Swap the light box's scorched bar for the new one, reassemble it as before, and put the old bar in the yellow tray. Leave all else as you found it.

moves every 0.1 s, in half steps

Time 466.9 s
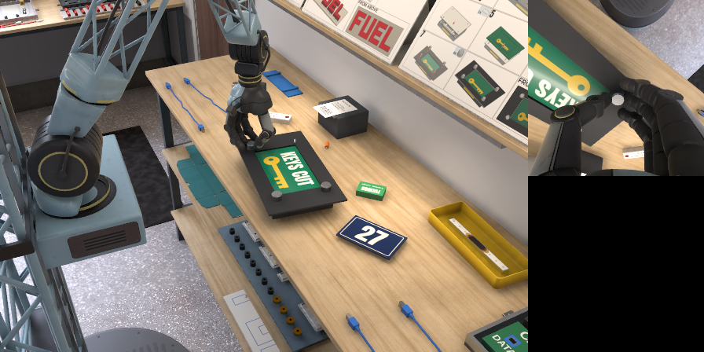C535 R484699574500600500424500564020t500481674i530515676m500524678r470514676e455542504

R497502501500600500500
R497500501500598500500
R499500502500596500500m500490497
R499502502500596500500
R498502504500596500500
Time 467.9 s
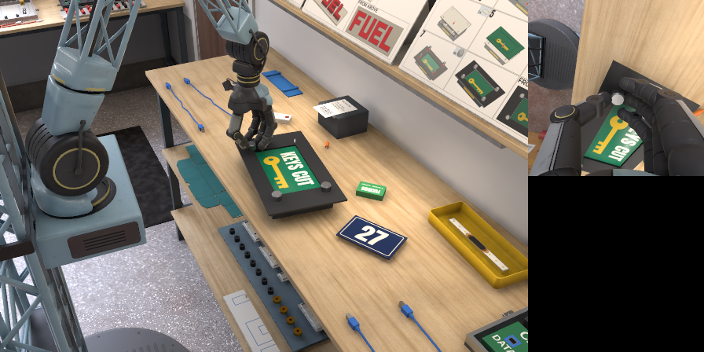C535 R483699574499600500582500557020t500481675i530514676m500524678r470514676e439538518

R503502504500596500500
R503502504498596499500
R504502502498596499500e482500520
R504502502500596500500
R504502500500596500500m500490497
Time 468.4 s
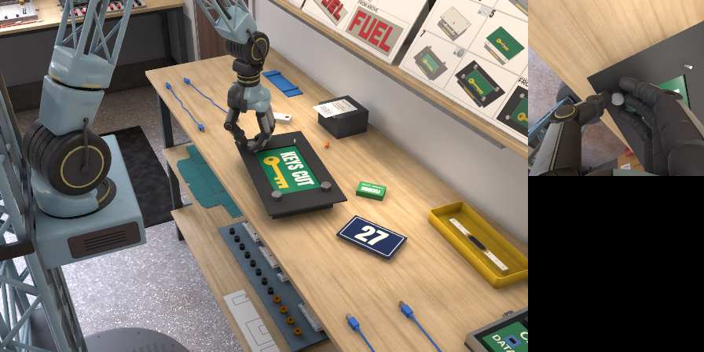C535 R483699575499600500595501469020t500481675i530514676m500524678r470514676e434538524

R504502500498596499500
R504502500498596499500
R503502499500596500500
R503502499500594500500t500509497
R503502499498594499500r500499500
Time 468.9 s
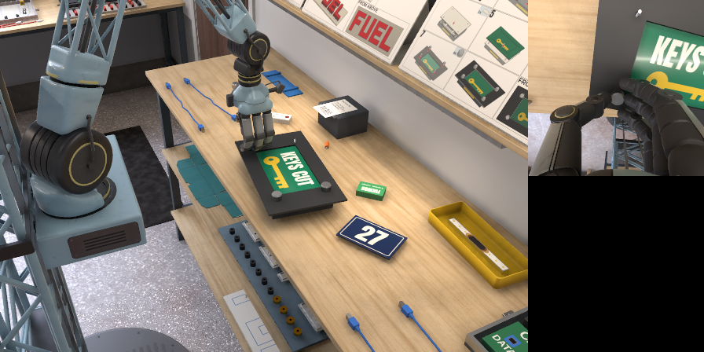C535 R483699575499600500543501409020t500481675i530514676m500524678r470514676e428539530

R504502497498596499500
R501502498500572500500t500505499m500495499
R501502498t500499500m500499500r500501500
R501502498498494499500i500501500m500501500
R500502500498472499500r500502500
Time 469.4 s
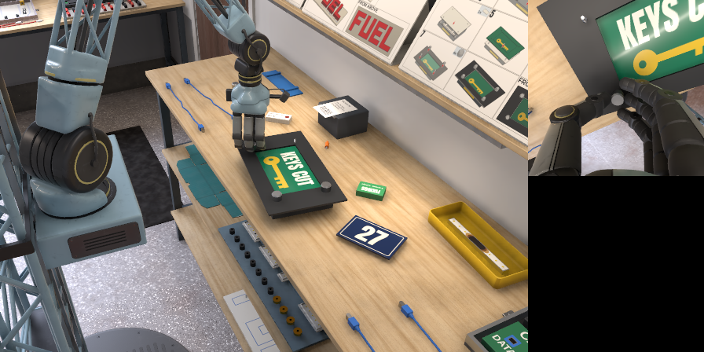C535 R484699575500600500488500401023t500479675i530514676m500525678r470514676e424539534

R498502499500450500500t500499500i500502500m500501500r500502500
R499500497500424500500i500502500m500501500r500502500
R498500499500408500500t500495500i500505500m500504500r500505500
R498500499500404500500
R498500499500404500500t500496499m500502499
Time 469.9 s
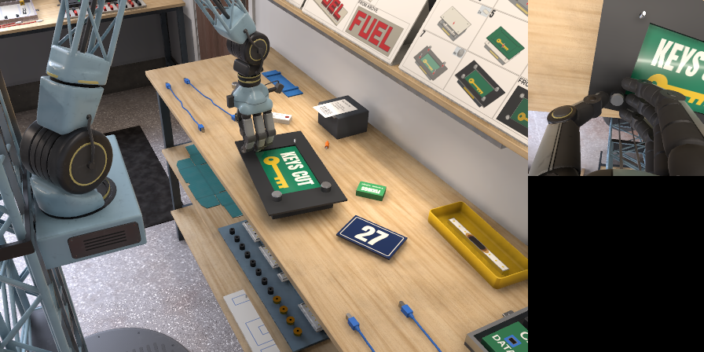C535 R484699575500600500555500416030t500475675i530518676m500528678r470518676e429539529

R498498499500404500500t500498500i500505501m500499500r500505501
R498500499502404501500t500498501i500505502m500497500r500505502
R499500497502404501500i500505502r500505502
R499500497500404500500
R498498499500404500500t500499500i500502500r500502500
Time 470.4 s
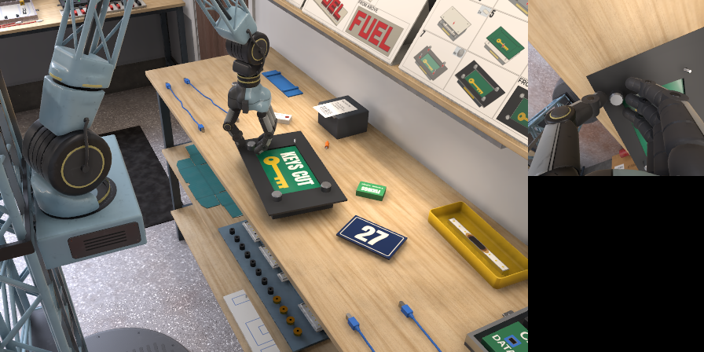C535 R483699575500600500600500493031t500472676i530524678m500526678r470524678e435538523

R500500500500404500500
R502500496500406500500i500501500r500501500
R501500498500406500500
R501500498500404500500
R501500498500404500500e532504469
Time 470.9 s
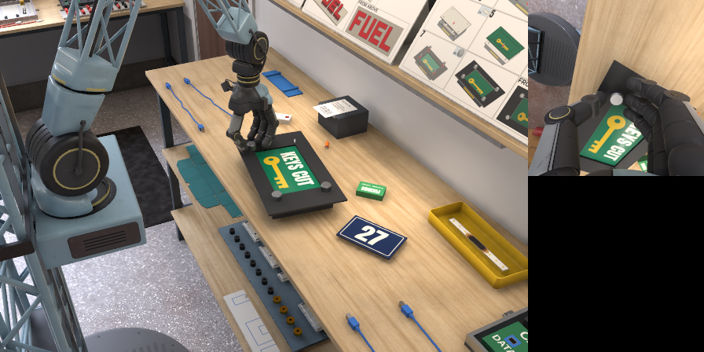C535 R483699574500600500567500575031t500472676i530526678m500526678r470526678e441539517

R501500498500404500500
R501498498500404500500
R500500500499404502500
R503500499499404502500
R504500497502406501500
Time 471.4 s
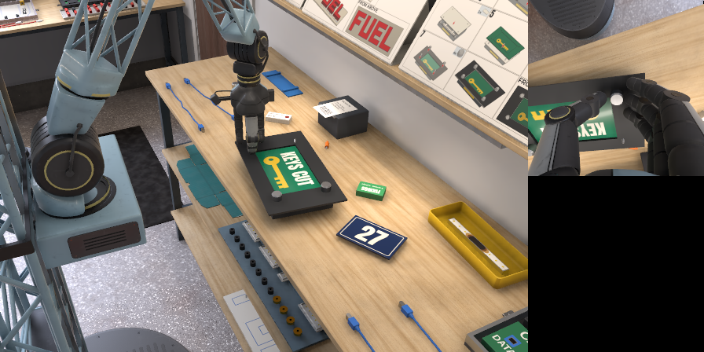C535 R484699574500600499481501598031t500472676i530526678m500526678r470526678e449540509

R502500501502406501500
R500500500500404500500
R502500501500402500500
R502500501500400500500
R502500501500400500500
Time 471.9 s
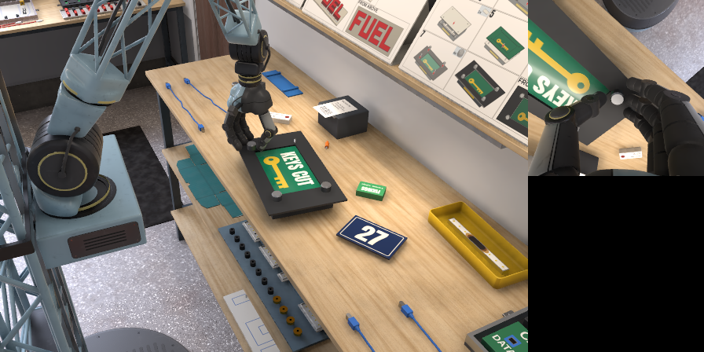C535 R484699574500600500410500544031t500472676i530526678m500526678r470526678e458544501

R502500501500400500500
R500500500500400500500t500502500i500498500m500497500r500497500
R500500500500400500500t500505500i500496500m500495500r500495500
R499500502502408501500i500495500m500495500
R500500500502444501500t500505500i500495500m500499500r500495500
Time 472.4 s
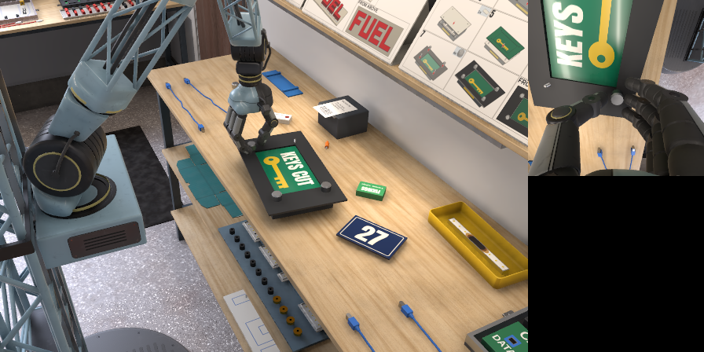C535 R484699575500600499408500461027t500474676i530523678m500524679r470523678e468550492

R500500500500480500500t500499500i500501500m500498499r500501500
Rt500502499i500500499m500497499r500499500
Rt500506498i500498499m500494498r500498499
Rt500511496i500495498m500492497r500494498
Rm500492498r500495498
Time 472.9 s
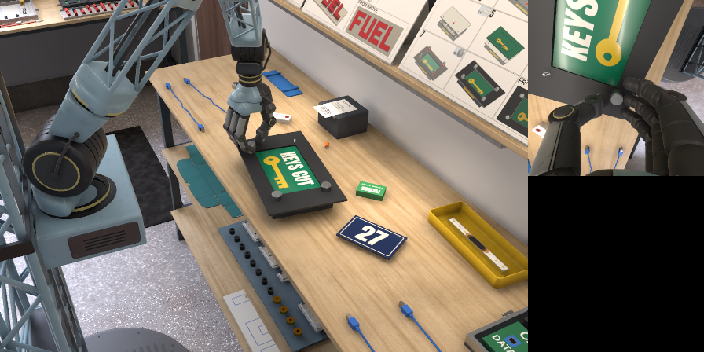C535 R484699575500600500416500446022t500478675i530520677m500523678r470520678e469551491

R500500500500508500500t500509497i500496499m500491498r500496499
R501500498500542500500
R499502497500580500500i500498500m500490497r500498500
R499502497500598500500m500489497
R499500497500600500500i500499500
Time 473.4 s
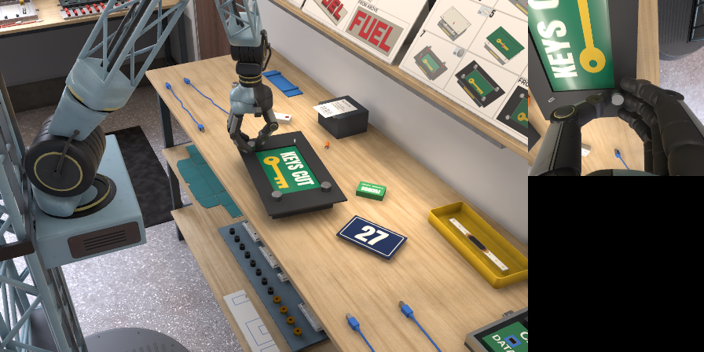C535 R484699574500600500400500494020t500481674i530515676m500524678r470514676e463547496

R498500499500600500500i500499500r500499500
R498500499500600500500t500508498m500488497
R498502499500600500500
R498502499500600500500i500499500r500499500
R499500502499600502500
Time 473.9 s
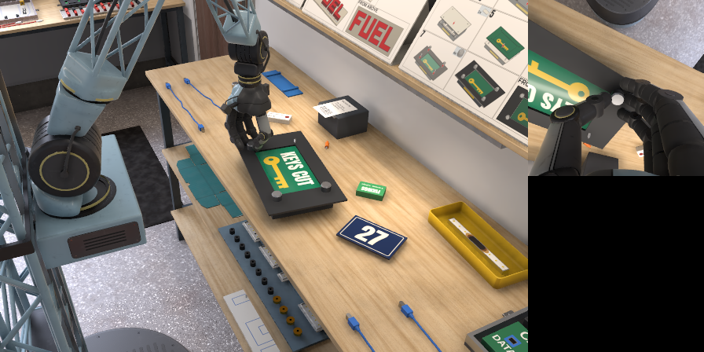C535 R484699574500600500437500578020t500481675i530515676m500524679r470513676e453541505

R499502502499598502500
R499502502500596500500
R499502502500596500500t500507498m500489497
R499502502500596500500i500501501r500501500
R499502502500596500500t500506498m500490497
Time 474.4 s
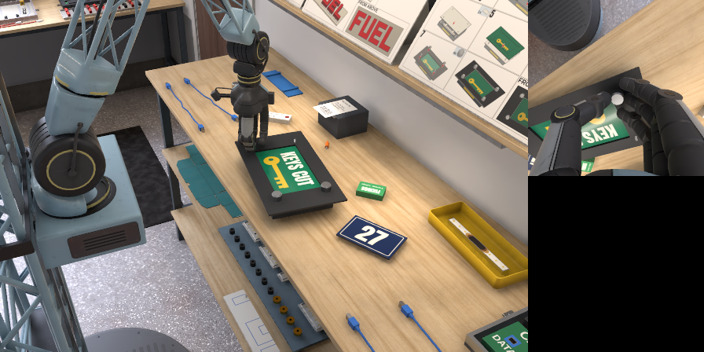C535 R483699574500600500524500597020t500480675i530514676m500523679r470513676e445539513

R499502502500596500500
R501502503500594500500t500505498i500501500m500491497r500501500
R501502503500594500500e483500521
R501502503500596500500
R502502501500596500500t500507498
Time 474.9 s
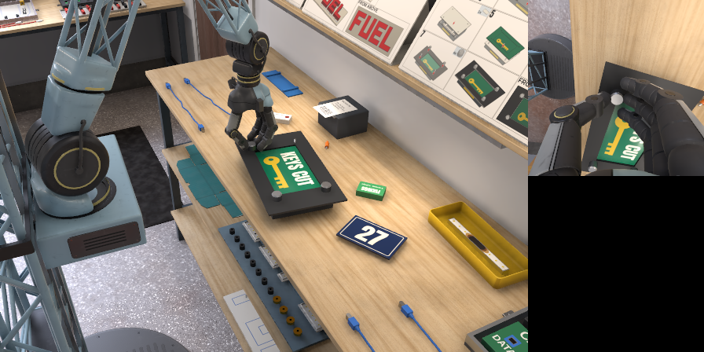C535 R483699574500600500591500541020t500479675i530516677m500523679r470514676e438538519

R501502503498596499500t500509497i500498500m500490497r500499500
R501502503498596499500t500510497
R502502501500596500500
R502502501500596500500t500509497
R502504501500594500500t500507498i500501500
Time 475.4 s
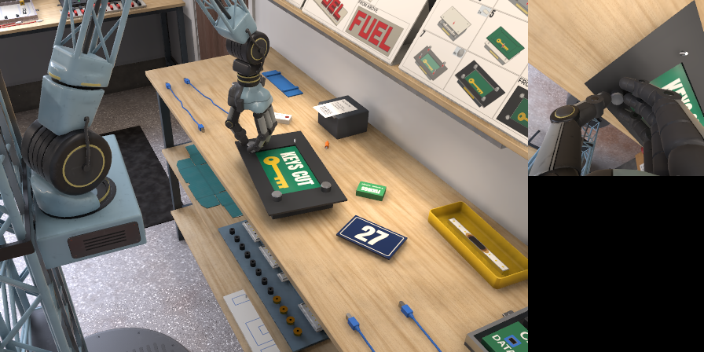C535 R483699575500600500592500461020t500480675i530514677m500523679r470513676e432538526

R502504501500594500500t500506498m500491498r500501501
R503502499500596500500t500505499m500491498
R503502499498596499500t500504499i500502501m500492498r500502501
R503504499498596499500
R502504501500596500500t500503499
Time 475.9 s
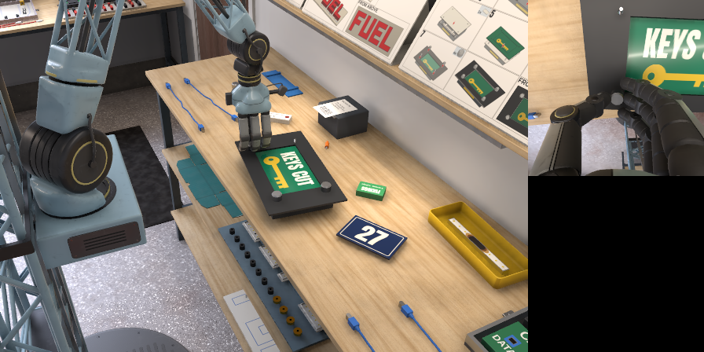C535 R484699575500600500517500401020t500480675i530516677m500523679r470515677e426539532

R503504499500572500500t500502500m500496499
Rt500499500i500499499m500499500r500499500
R500502500500492500500i500500499m500501500r500500499
R500502500500472500500t500499500r500501500
R498502499500450500500t500499500i500502500r500502500
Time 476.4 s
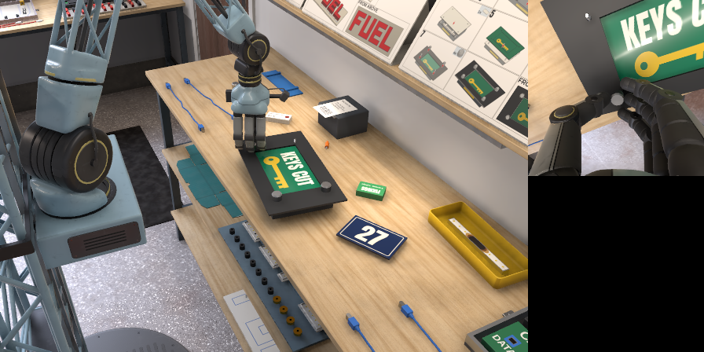C535 R484699575500600500494500400023t500478676i530516677m500525679r470515677e424539534

R498502499498424499500t500498500m500501500
R498500499500408500500t500494500i500506500m500505499r500506500
R498500499500404500500t500493500i500508501m500504499r500509501
R498500499500404500500m500501499
R498498499500404500500t500498500i500505501m500498500r500506501
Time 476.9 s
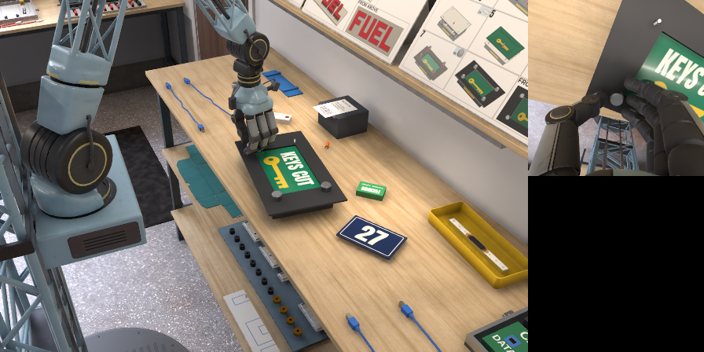C535 R483699575500600500569500428033t500472676i530523677m500528678r470523678e430538529

R499498497500404500500m500498500
R499500497500404500500
R498500499500404500500
R498500499500404500500
R501500498502404501500i500501500e530502470
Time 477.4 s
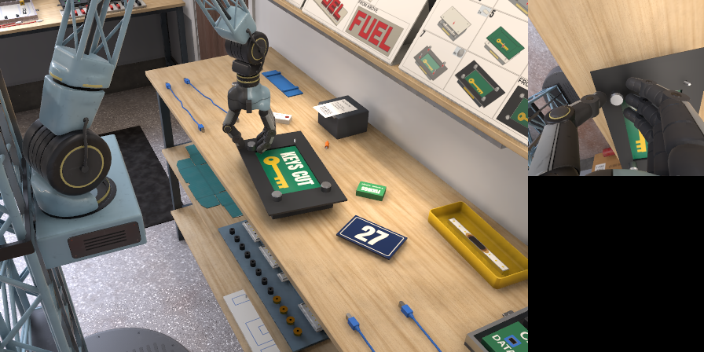C535 R483699575501600500599499511032t500472676i530525678m500527678r470526678e435538522

R501500498501404503500
R502500496500404500500
R501500498500404500500
R499500497500406500500
R501500498500406500500
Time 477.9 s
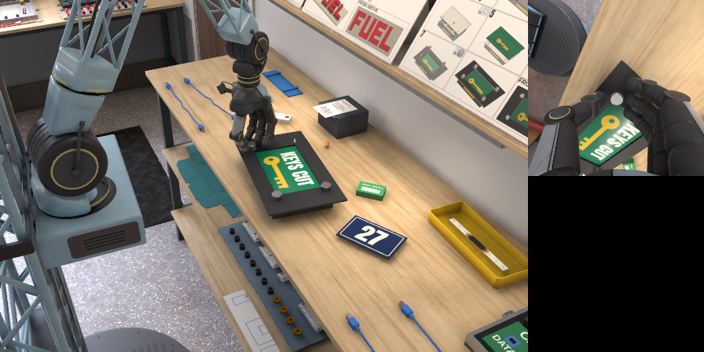C535 R483699574500600500552500585032t500472676i530526678m500527678r470526678e443539515

R501498498500404500500
R503498499500404500500
R503500499500404500500
R502502501500404500500
R502500501500404500500
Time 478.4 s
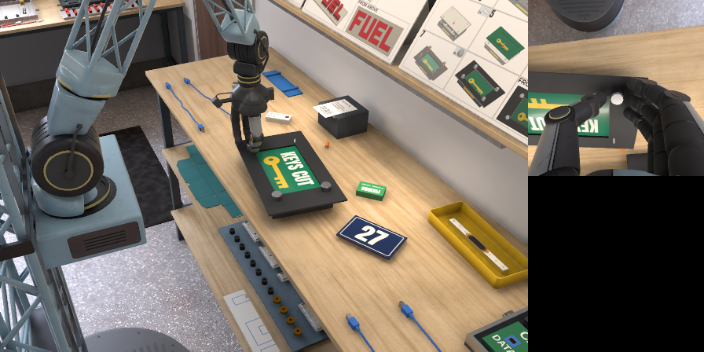C535 R484699574500600500464500593032t500472676i530526678m500527678r470526678e450541509

R503500499500404500500e537514464
R501500498500402500500
R502500501500402500500
R501500503500400500500
R500500500500400500500
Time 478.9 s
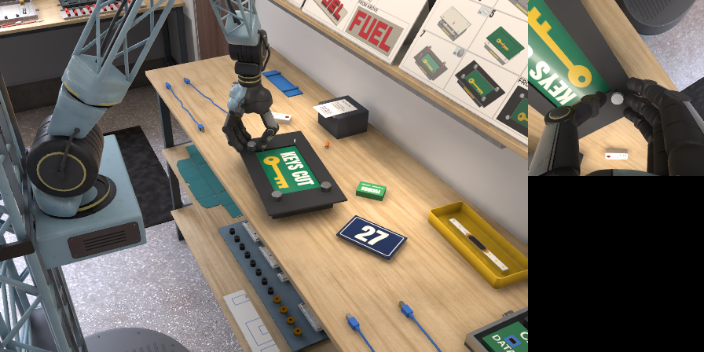C535 R484699574500600500403500526032t500472676i530526678m500527678r470526678e460545500

R500500500502400501500t500503500i500498500m500496500r500497500
R499500502500400500500t500505500i500496500m500494500r500495500
R501500503500408500500
R502500501500444500500t500505500i500496500m500499499r500495500
R501500498500480500500t500504500i500496500
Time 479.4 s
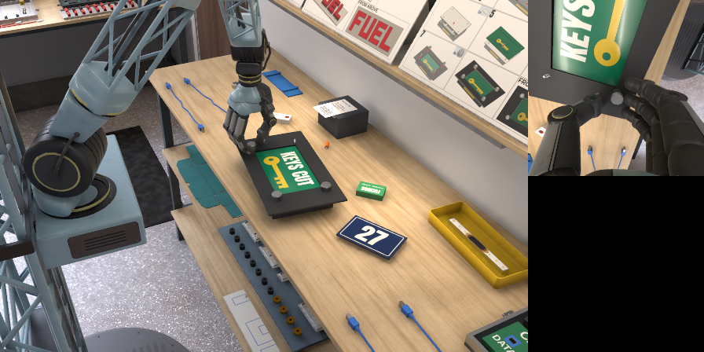C535 R484699575500600500415500448025t500476676i530522678m500524679r470521678e469551491

R500500500t500501500i500501500m500497499r500500499
Rt500504498i500499499m500494499r500499499
R500500500500508500500t500508497i500498499m500492499r500497499
R500502500500544500500t500510496i500495499m500491498r500495499
R500502500500580500500i500496499
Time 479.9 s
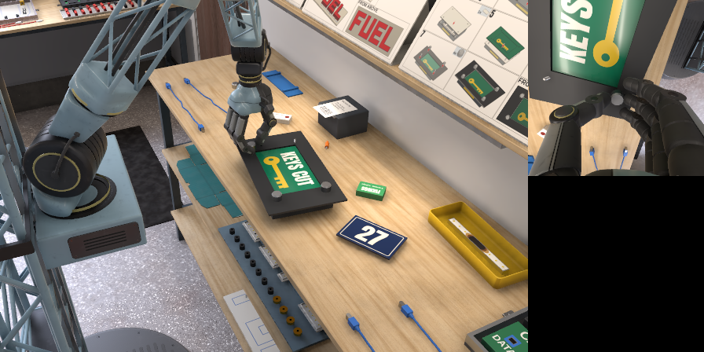C535 R484699574500600500413500452021t500479675i530520677m500524679r470518677e468550493

R498500499500598500500t500509497i500496499m500489497r500496499
R498500499500600500500
R498500499500600500500
R498500499500600500500t500509497m500488497
R500502500500600500500i500499500
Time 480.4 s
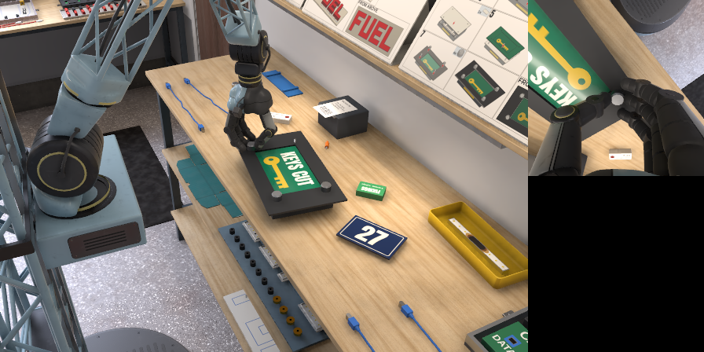C535 R484699574500600500413500549020t500480675i530516676m500524679r470514676e457543502

R499502502500600500500
R499500502500600500500
R499500502500598500500
R499502502500596500500
R499502502500596500500
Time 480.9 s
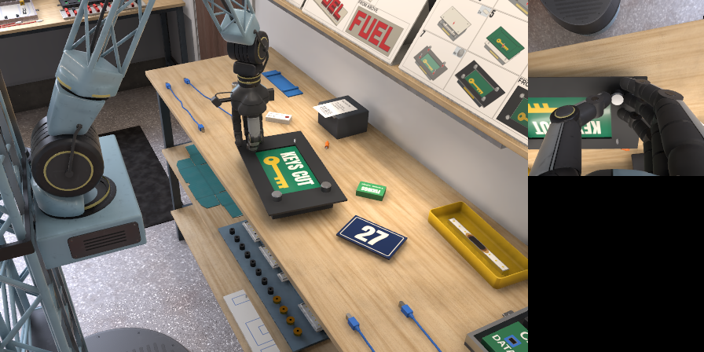C535 R483699574500600500488500599020t500480675i530515676m500523679r470514676e448540510

R501502503500596500500
R501502503500596500500
R501502503500596500500t500508497
R501502503500596500500
R502502501500596500500
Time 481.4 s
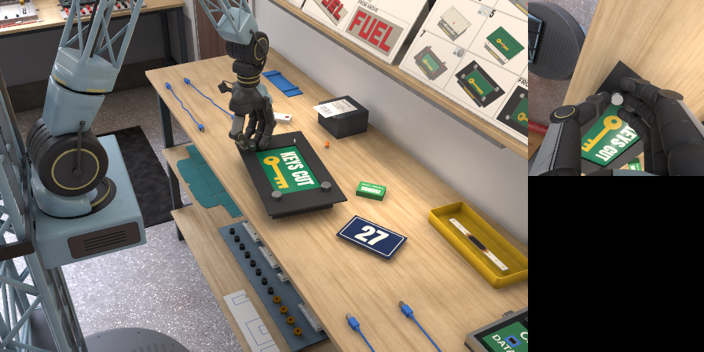C535 R483699574500600500571500570020t500480675i530515676m500523679r470514676e440538517

R502502501500594500500
R502502501500594500500
R502502501500596500500
R502502501500596500500
R502502501497596501500e485502522
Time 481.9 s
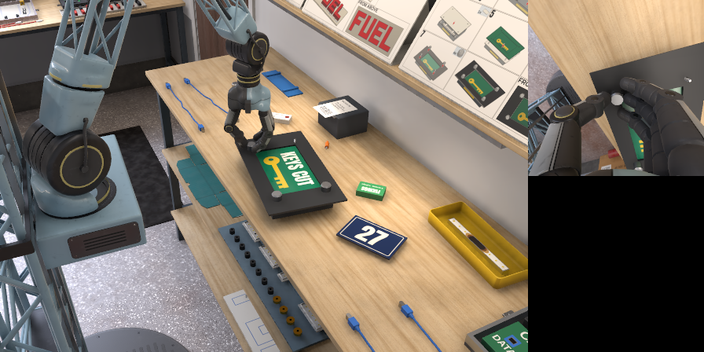C535 R483699575500600500600500496020t500480675i530515676m500523679r470514676e434538523

R502502501497596501500
R502502501500596500500
R502502501501594498500
R503502499500594500500
R503502499499596502500
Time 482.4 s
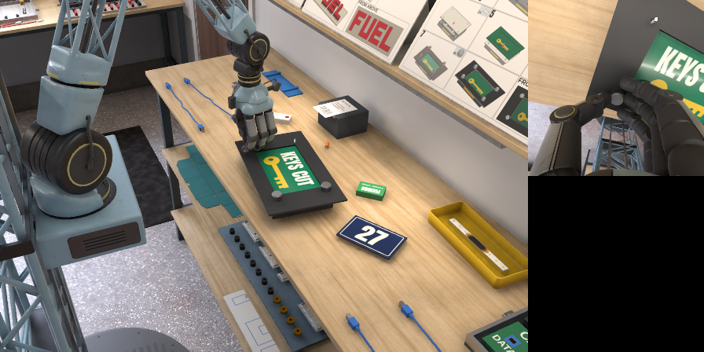C535 R484699575500600500559500419020t500480675i530515676m500523679r470514676e429538529

R501502498498596499500
R501502498498596499500
R500502500500574500500
R500502500500536500500
R500502500
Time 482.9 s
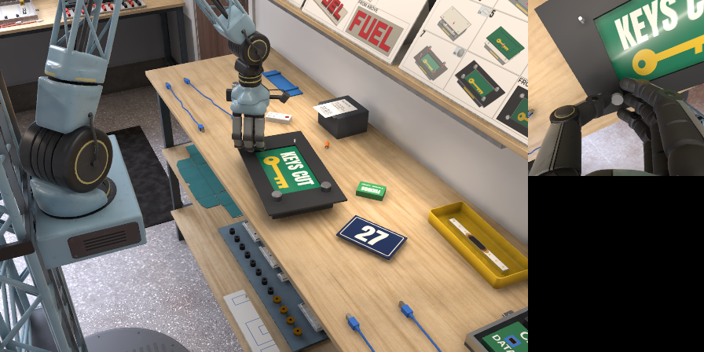C535 R484699575500600500483500402020t500480675i530515676m500523679r470514676e424539534

Rt500507498m500488496
hold
R500502500500496500500t500504499m500494498
R500502500500492500500t500500499m500499500
R500502500500484500500t500499500i500501500m500501500r500501500
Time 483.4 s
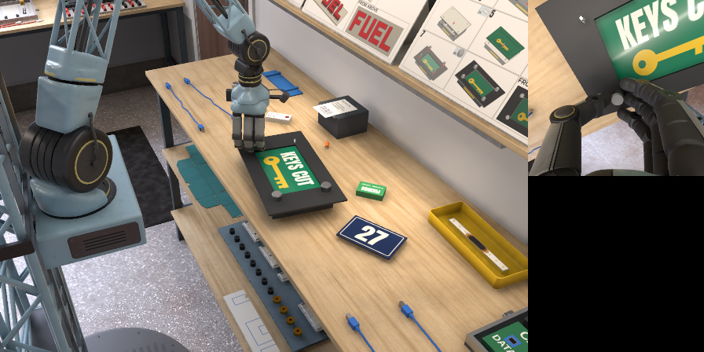C535 R484699575500600500485500401021t500480675i530515676m500524679r470514676e424539535

R498502499500472500500
R498502499500450500500t500499500i500502500m500501500r500502500
R498500499500424500500t500499500i500502500r500502500
R498500499500408500500t500495500i500506501m500504500r500506501
R498500499500404500500t500493500i500507501m500503499r500509501
